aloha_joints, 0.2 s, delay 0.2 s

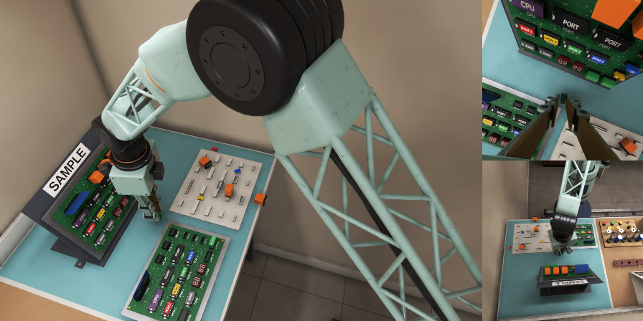R joints 18 41 98 0 41 -33, 793 -249 59, 0 0 -100, 26 -97 0, 19. Torso joints 28. Camera 388 162 907, 20 -60 -77, -95 -31 -1
[0.315, 0.708, 1.710, -0.003, 0.721, -0.574, 0.11, 0.028]

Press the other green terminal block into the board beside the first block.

[0.317, 0.733, 1.721, -0.003, 0.687, -0.567, 0.11, 0.028]
